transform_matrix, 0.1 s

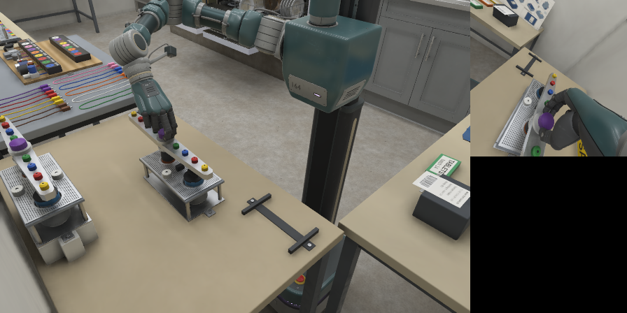R 477 -145 963, -2 0 -100, 10 99 -1, 27, tips 15 26 124, 24 67 125, 6 68 125, -10 40 63, -21 39 56. Base. Camera 834 558 1458, -52 -61 -60, -76 65 -1
matrix: -0.995 0.102 -0.019 0.477 0.102 0.995 -0.004 -0.145 0.018 -0.006 -1.000 0.963; gripper: 0.027; thumb: 0.015 0.026 0.124; index: 0.024 0.067 0.125; middle: 0.006 0.068 0.125; ring: -0.010 0.040 0.063; little: -0.021 0.039 0.056
base: 0.000 0.000 0.000

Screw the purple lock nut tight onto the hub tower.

matrix: -0.875 0.485 -0.010 0.477 0.485 0.875 0.003 -0.144 0.011 -0.002 -1.000 0.963; gripper: 0.012; thumb: 0.016 0.036 0.122; index: 0.023 0.063 0.124; middle: 0.006 0.062 0.123; ring: -0.010 0.040 0.060; little: -0.020 0.040 0.054
